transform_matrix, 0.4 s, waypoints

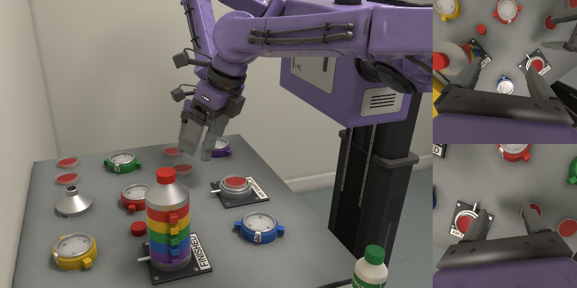R 427 -11 886, 30 20 -93, 55 -84 -1, 66. L 454 165 1005, 22 -26 -94, -76 -64 0, 88. Base. Camera 654 843 1331, -28 -86 -43, -95 31 0
right matrix: 0.783 0.545 0.298 0.427 0.507 -0.838 0.200 -0.011 0.359 -0.006 -0.933 0.886; gripper: 0.066
left matrix: 0.606 -0.764 0.220 0.454 -0.720 -0.645 -0.256 0.165 0.337 -0.003 -0.941 1.005; gripper: 0.088
base: 0.000 0.000 0.000

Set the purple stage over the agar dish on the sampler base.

right matrix: 0.900 0.283 0.332 0.524 0.266 -0.959 0.094 -0.107 0.345 0.004 -0.938 0.899
left matrix: 0.204 -0.976 0.070 0.395 -0.918 -0.216 -0.333 0.024 0.340 0.004 -0.940 0.938
